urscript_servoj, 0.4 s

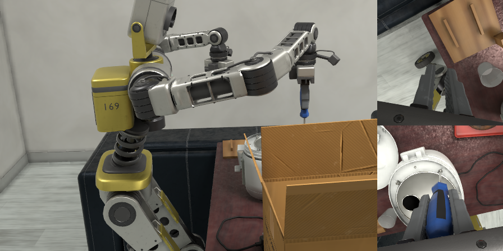R joints 102 19 -86 74 -81 102 -114, 501 -79 319, -1 -2 -100, -16 -99 2, 24. L joints 96 96 -87 127 96 -98 74, 290 391 243, -1 0 -100, 69 -73 0, 15. Torso joints 396. Base. Camera 128 -1618 817, 1 94 -33, 100 -4 -7
servoj([1.7777, 0.3331, -1.4943, 1.2990, -1.4222, 1.7778, -1.9907]) # right
rq_move(200) # right
servoj([1.6816, 1.6804, -1.5129, 2.2147, 1.6672, -1.7180, 1.2999]) # left
rq_move(221) # left
set_torso([0.396])
set_base([0.000, 0.000, 0.0000])

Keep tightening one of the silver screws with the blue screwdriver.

servoj([1.7900, 0.3949, -1.5293, 1.3775, -1.3947, 1.7046, -1.4441]) # right
rq_move(255) # right
servoj([1.6813, 1.6767, -1.5132, 2.2115, 1.6675, -1.7183, 1.3003]) # left
set_base([0.000, 0.000, -0.0002])
